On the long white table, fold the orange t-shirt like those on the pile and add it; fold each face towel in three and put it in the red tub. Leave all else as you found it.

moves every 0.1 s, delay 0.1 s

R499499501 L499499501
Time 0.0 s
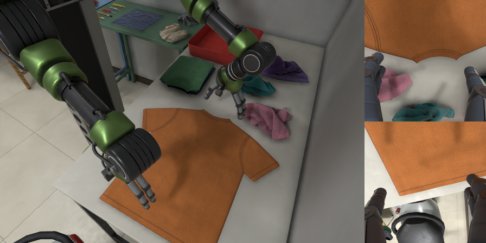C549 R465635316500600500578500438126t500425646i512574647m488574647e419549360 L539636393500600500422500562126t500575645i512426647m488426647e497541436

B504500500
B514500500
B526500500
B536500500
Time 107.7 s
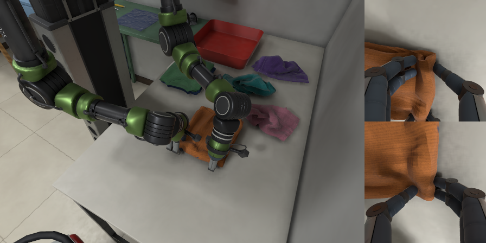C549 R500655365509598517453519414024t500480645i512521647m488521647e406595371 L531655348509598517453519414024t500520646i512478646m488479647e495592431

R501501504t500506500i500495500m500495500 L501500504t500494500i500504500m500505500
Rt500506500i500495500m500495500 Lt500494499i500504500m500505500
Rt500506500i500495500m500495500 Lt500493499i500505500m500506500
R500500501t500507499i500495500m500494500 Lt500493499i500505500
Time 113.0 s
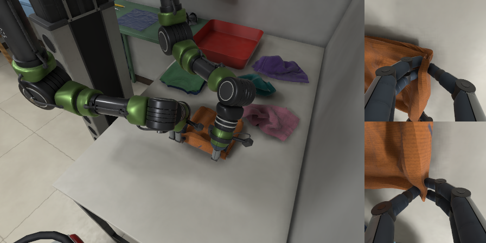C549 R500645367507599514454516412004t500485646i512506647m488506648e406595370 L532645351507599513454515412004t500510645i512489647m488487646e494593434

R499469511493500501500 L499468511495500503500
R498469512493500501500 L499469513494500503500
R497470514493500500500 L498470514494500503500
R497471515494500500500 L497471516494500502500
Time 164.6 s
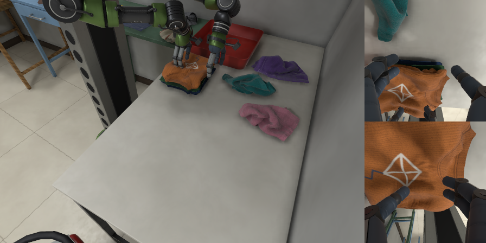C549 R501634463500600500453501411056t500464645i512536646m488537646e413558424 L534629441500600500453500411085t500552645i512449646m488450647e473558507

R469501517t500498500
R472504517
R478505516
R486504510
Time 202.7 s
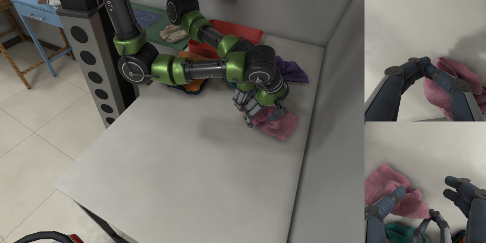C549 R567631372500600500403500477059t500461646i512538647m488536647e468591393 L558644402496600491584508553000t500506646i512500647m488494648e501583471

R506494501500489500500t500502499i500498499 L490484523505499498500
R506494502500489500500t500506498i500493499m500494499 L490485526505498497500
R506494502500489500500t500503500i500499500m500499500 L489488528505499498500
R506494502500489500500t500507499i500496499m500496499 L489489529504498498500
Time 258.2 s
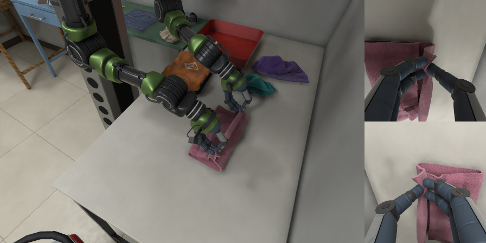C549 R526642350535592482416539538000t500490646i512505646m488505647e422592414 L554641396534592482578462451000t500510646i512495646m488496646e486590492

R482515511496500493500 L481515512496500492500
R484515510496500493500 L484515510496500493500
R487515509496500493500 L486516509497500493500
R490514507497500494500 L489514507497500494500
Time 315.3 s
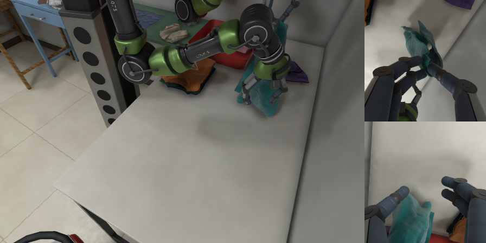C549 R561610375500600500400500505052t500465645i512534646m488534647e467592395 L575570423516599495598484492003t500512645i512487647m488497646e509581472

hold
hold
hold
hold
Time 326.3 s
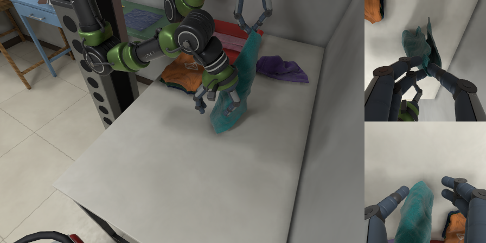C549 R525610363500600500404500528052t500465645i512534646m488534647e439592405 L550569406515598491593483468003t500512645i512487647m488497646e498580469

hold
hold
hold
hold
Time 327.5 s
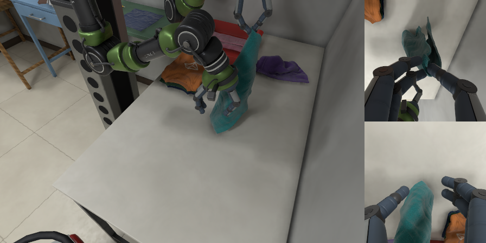C549 R525610363500600500404500528052t500465645i512534646m488534647e439592405 L550569406515598491593483468003t500512645i512487647m488497646e498580469

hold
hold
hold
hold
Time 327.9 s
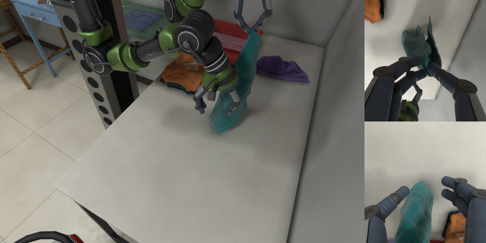C549 R525610363500600500404500528052t500465645i512534646m488534647e439592405 L550569406515598491593483468003t500512645i512487647m488497646e498580469

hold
R500500500502500499500t500503500i500497500m500497500 L500498501502499499500
R501500500504499498500t500505500i500495500m500495500 L500496500505499497500
R502501499507499496500 L499494499509498495500
R503501499509499495500t500504500i500495500m500495500 L499493498512497493500
R503502498511499494500t500504499 L499492498514496492500
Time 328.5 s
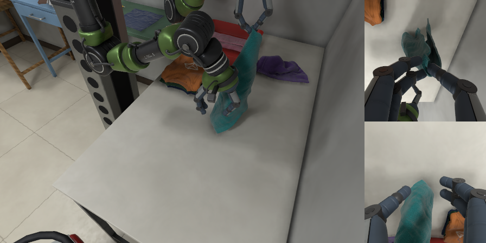C549 R525610363502600504404501528045t500468646i512531647m488531647e439592405 L550569406517598496593482468003t500512645i512487647m488497646e498579467

R504502498512498493500t500502500i500498500m500498500 L500491498516495491500
R504502498514498492500t500505499i500497499m500497499 L500491498518494490500
R505502498515498491500t500500501i500499500m500499500 L501490497519494489500
R505502498515498491500t500499500i500500501 L501490497520494488500
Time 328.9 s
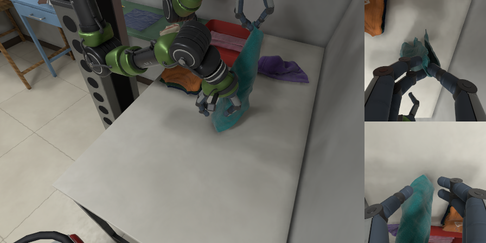C549 R527611362509598517404504526039t500472645i512528646m488528647e440591403 L551566406526596513593479469003t500512645i512487647m488497646e497576461

R505503499515498491500i500501500m500501500 L501490497519494488500
R506503499514497491500t500499500i500501500 L501490498518494488500
R506502500514497491500 L501491498518494488500
R506502500513497491500 L502492498517494489500
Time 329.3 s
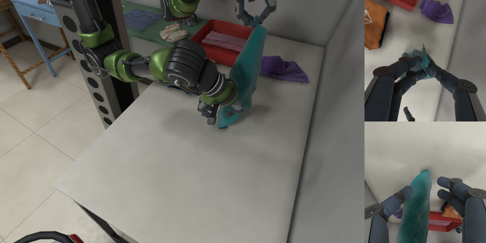C549 R529612362518592534404509525039t500471645i512528646m488527646e441591401 L551563405536586536592474470003t500512645i512487647m488497646e495573455

R507502501513498491500 L502493498518494491500
R507502502512498491500 L503493498518493493500
R507502502512498491500 L504493498519492495500
R508502504512498492500 L504494497519491497500
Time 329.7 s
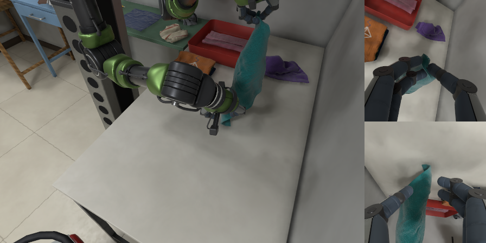C549 R531613362525584548404515524040t500471645i512528646m488528646e441591399 L552560404542573555591470471003t500512645i512487647m488497646e494569450

R508502504511498492500 L504494497520490498500
R509502505511498492500 L504495498519490499500
R508501506510498492500 L505495498519490500500
R508501506508498493500 L504496499517491501500
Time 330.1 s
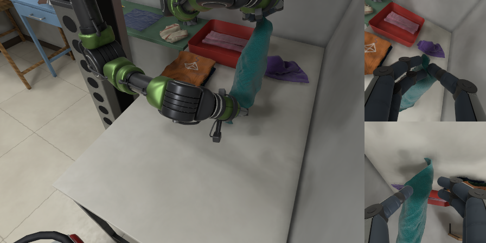C549 R534614363531575559405521524040t500471645i512528646m488528646e442591397 L554558403536557574593474474003t500512646i512487647m488497646e495563444

R506500506507498494500 L504496499515492501500
R505500505505498495500 L503497500512493501500
R504500504505499496500 L502498500509495501500
L501499501506497501500
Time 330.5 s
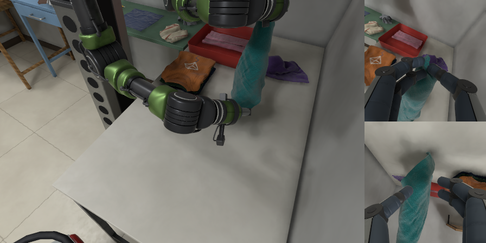C549 R537614365535567566406525524040t500471645i512528646m488528646e443590396 L555557402528543586596479479001t500512645i512491645m488496646e498556439

hold
R500499502 L499499502501499500500
hold
hold
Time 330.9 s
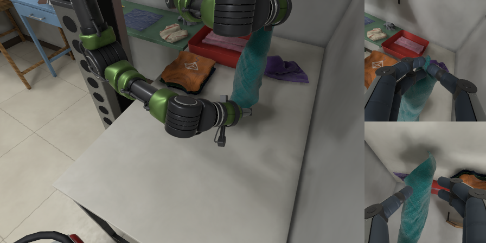C549 R538614365536564568407526524040t500471645i512528646m488528646e443590396 L556557402525538589596481481001t500512645i512492645m488496646e499554438

hold
hold
hold
L500499502
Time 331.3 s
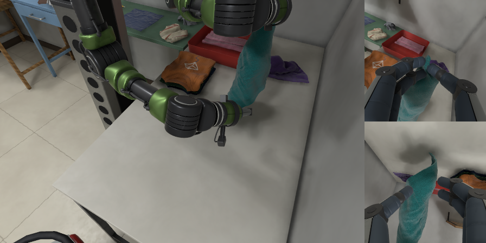C549 R538614365536564568407526524040t500471645i512528646m488528646e443590396 L555557402525538589596481481001t500512645i512492645m488496646e499554437

hold
hold
hold
hold
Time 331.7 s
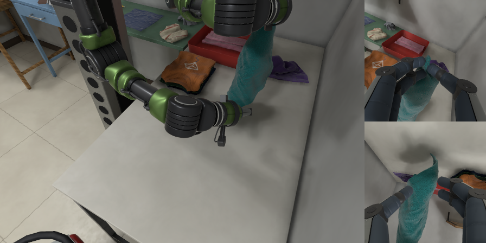C549 R538614365536564568407526524040t500471645i512528646m488528646e443590396 L556557402525538589596481481001t500512645i512492645m488496646e499554437

hold
hold
hold
hold
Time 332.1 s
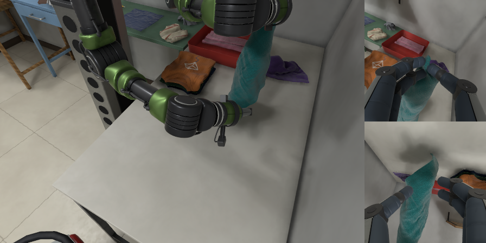C549 R538614365536564568407526524040t500471645i512528646m488528646e443590396 L556557402525538589596481481001t500512645i512492645m488496646e499554438

hold
hold
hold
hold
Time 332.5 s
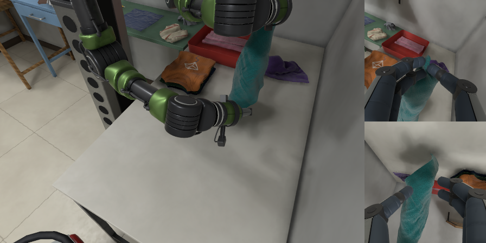C549 R538614365536564568407526524040t500471645i512528646m488528646e443590396 L556557402525538589596481481001t500512645i512492645m488496646e499554438

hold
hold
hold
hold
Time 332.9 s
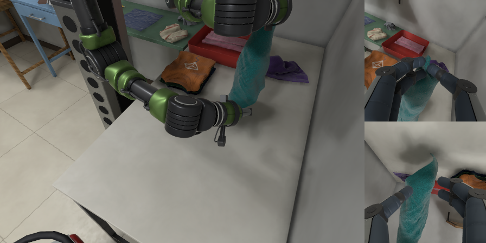C549 R538614365536564568407526524040t500471645i512528646m488528646e443590396 L556557402525538589596481481001t500512645i512492645m488496646e499554438

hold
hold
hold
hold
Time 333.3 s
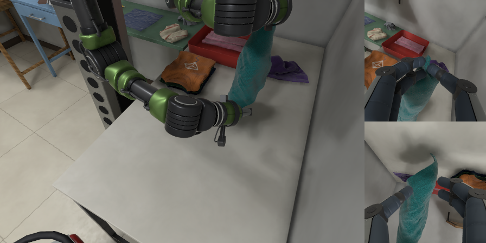C549 R538614365536564568407526524040t500471645i512528646m488528646e443590396 L556557402525538589596481481001t500512645i512492645m488496646e499554438

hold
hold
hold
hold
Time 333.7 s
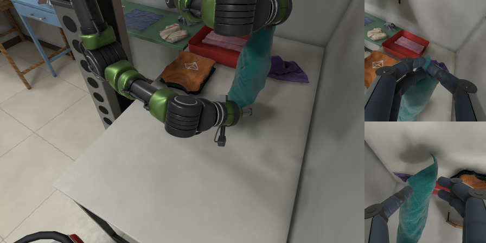C549 R538614365536564568407526524040t500471645i512528646m488528646e443590396 L556557402525538589596481481001t500512645i512492645m488496646e499554438

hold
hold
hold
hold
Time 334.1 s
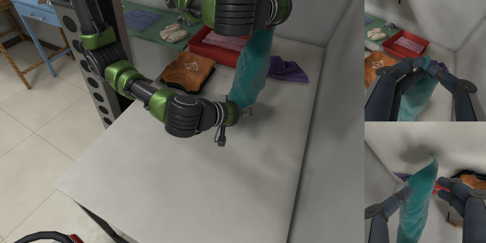C549 R538614365536564568407526524040t500471645i512528646m488528646e443590396 L556557402525538589596481481001t500512645i512492645m488496646e499554438

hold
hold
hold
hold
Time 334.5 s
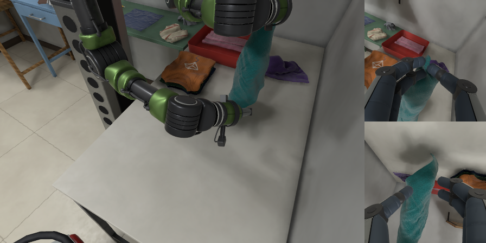C549 R538614365536564568407526524040t500471645i512528646m488528646e443590396 L556557402525538589596481481001t500512645i512492645m488496646e499554438

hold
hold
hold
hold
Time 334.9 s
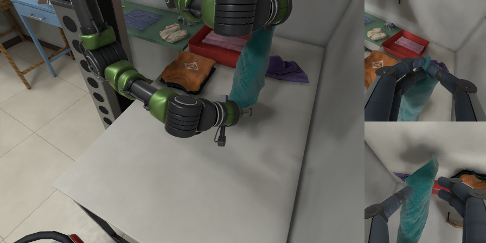C549 R538614365536564568407526524040t500471645i512528646m488528646e443590396 L556557402525538589596481481001t500512645i512492645m488496646e499554438

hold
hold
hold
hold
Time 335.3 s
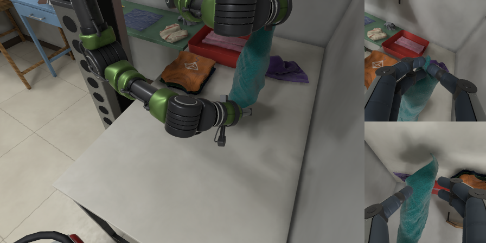C549 R538614365536564568407526524040t500471645i512528646m488528646e443590396 L556557402525538589596481481001t500512645i512492645m488496646e499554438

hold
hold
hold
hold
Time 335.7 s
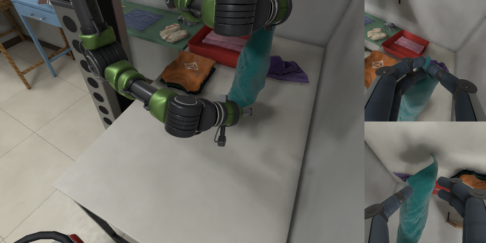C549 R538614365536564568407526524040t500471645i512528646m488528646e443590396 L556557402525538589596481481001t500512645i512492645m488496646e499554438

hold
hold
L500499502498501498500
L500499502496501496500
L500499503494502493500
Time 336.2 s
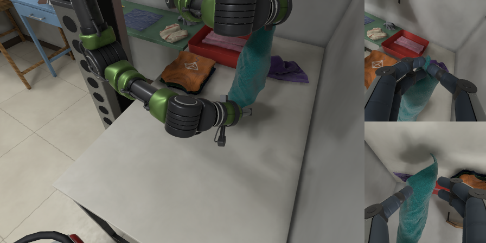C549 R538614365536564568407526524040t500471645i512528646m488528646e443590396 L556557402526539588596480481001t500512645i512492645m488496646e499554438

L501499504492502491500
L501500504490503489500
L502499504488503487500
L502499504486503485500
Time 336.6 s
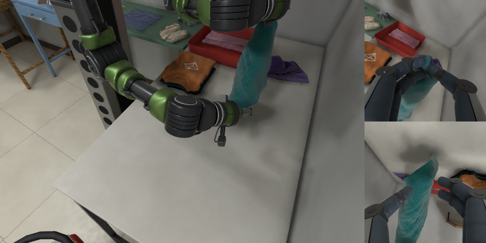C549 R538614365536564568407526524040t500471645i512528646m488528646e443590396 L556557403532544584593468481001t500512645i512492645m488496646e498557440

L503499505484503484500
L503499505483503484500
L503499505483503484500
L503499505482503484500
